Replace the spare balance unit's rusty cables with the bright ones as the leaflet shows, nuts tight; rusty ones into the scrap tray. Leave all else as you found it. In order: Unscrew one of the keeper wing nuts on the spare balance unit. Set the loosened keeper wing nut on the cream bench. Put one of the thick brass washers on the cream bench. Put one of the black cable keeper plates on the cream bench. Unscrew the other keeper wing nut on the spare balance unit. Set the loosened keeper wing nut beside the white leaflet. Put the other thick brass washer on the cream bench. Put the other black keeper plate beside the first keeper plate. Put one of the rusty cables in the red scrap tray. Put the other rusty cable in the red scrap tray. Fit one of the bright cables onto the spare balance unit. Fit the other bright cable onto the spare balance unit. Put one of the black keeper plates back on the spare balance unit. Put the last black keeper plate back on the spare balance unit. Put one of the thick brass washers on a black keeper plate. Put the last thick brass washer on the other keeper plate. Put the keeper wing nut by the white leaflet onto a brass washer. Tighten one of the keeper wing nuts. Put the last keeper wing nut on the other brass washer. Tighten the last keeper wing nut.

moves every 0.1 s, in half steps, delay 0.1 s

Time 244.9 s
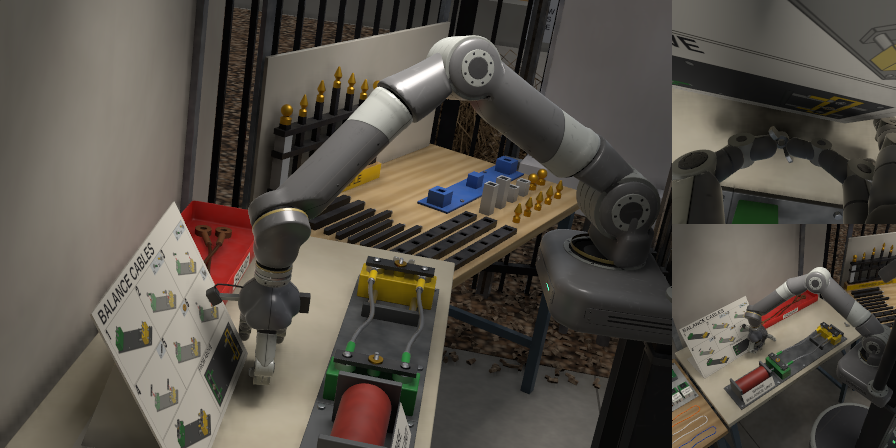C522 R500719629499600505493495600010t500480658i530609669m500513661r470609669e567590668

R500478500t500509495i500495503m500486492r500495502
R500480500i500495503r500495503
R500486500t500510495i500496502m500485492r500495503
R500492500i500496502m500484491r500496503
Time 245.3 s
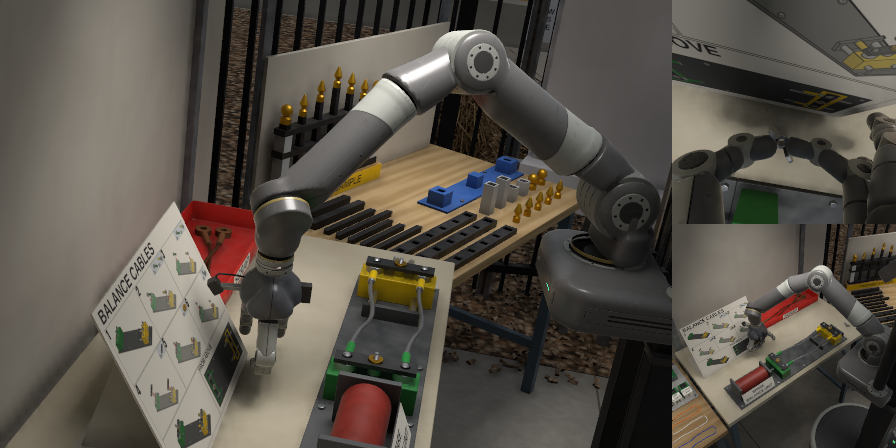C522 R500714629499600505493495600009t500480659i530604672m500513661r470603672e569587668

Rt500511494i500496502m500483490r500495502
Ri500496502r500496502
hold
Ri500496501r500498501
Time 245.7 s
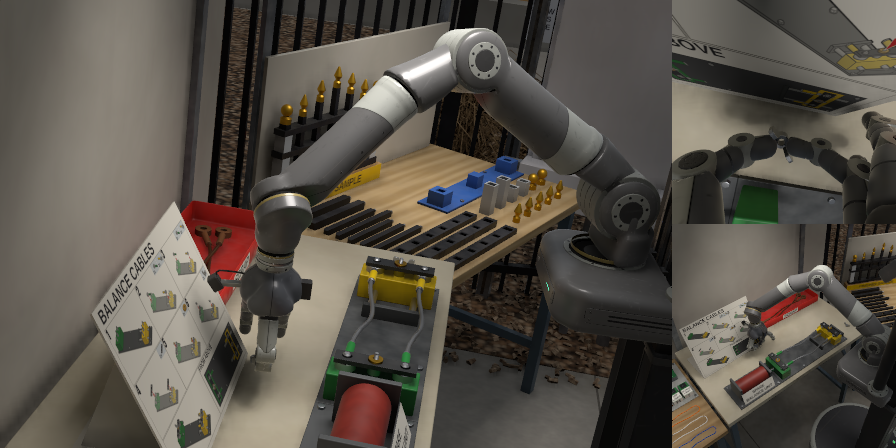C522 R500713629500600505493495600009t500480659i530598675m500513661r470597675e569587668

R503490500
R506474500500498500500
R518462497500496500500
R535456494500494500500
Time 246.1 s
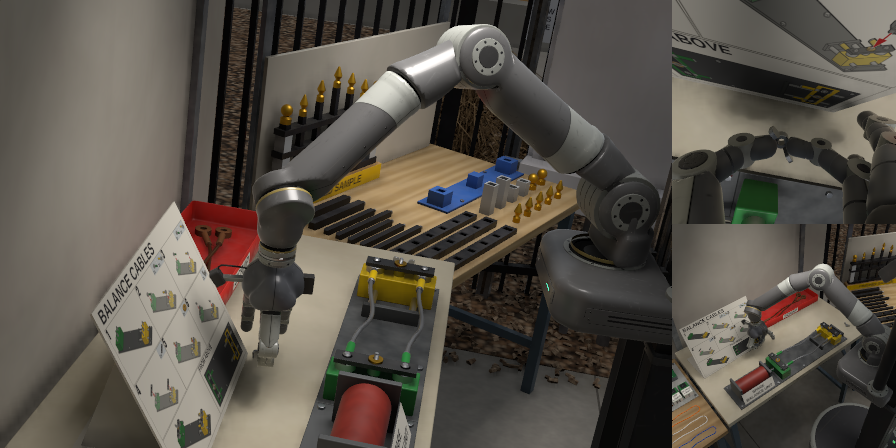C522 R500710629499600505492495600009t500480659i530594676m500513661r470596676e570585669

R559456488499490499500e539452516
R583460485497484500500
R597464484497482500500
R602466481499482499500
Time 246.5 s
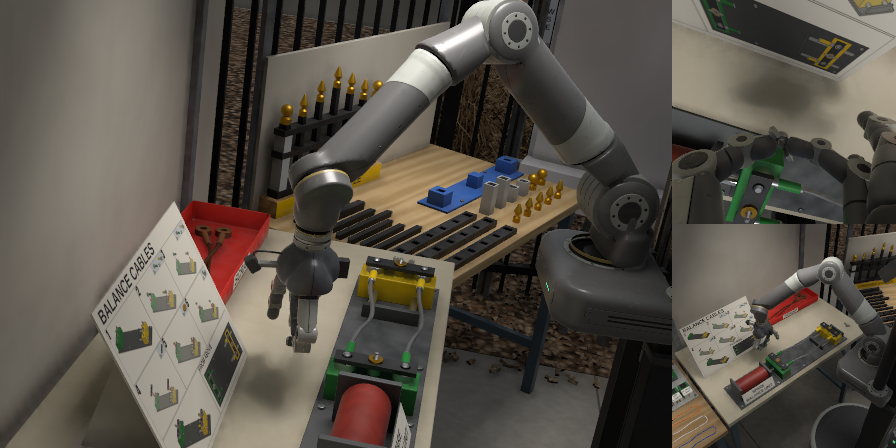C522 R516700627498600503482496598009t500480659i530595676m500513661r470595676e579574671

R599468481497482497500
R592470483497482497500
R580476488500484497500
R564488488500488497500e533480508
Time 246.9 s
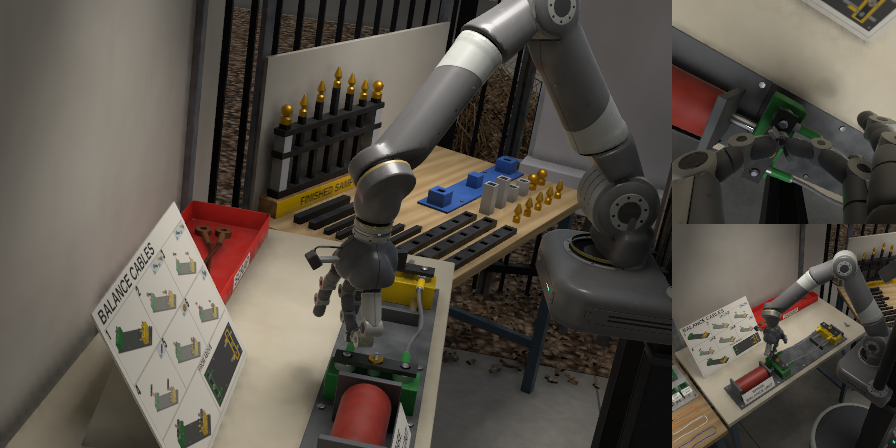C522 R535694623498600501470498595009t500480659i530595676m500513661r470595676e594562673

R543504490498492496500
R518518497
R504518498
hold
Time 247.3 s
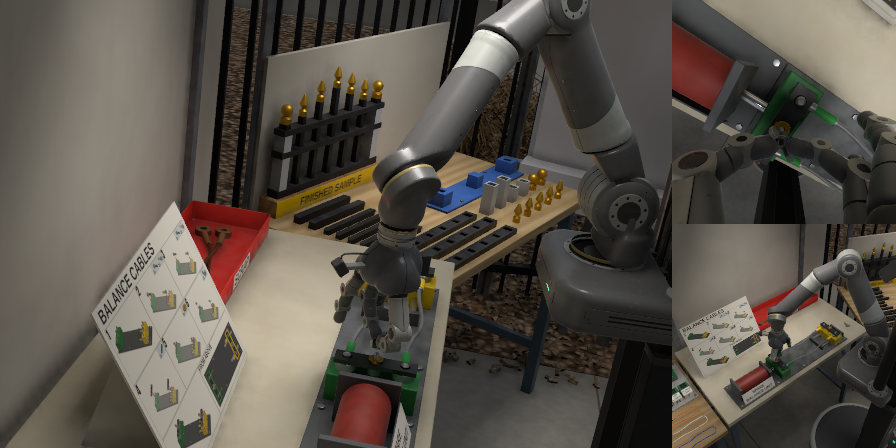C522 R545694621499600501464499593009t500480659i530595676m500513661r470595676e598559674

hold
R501500501
hold
hold
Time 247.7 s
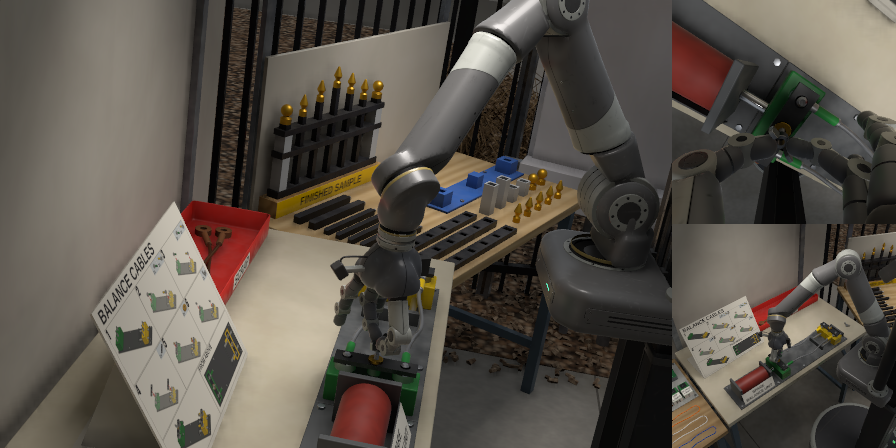C522 R546695621500600501464499593009t500480659i530595676m500513661r470595676e597560673

R500502500499500501500
R499504499
R500506500
R500506500
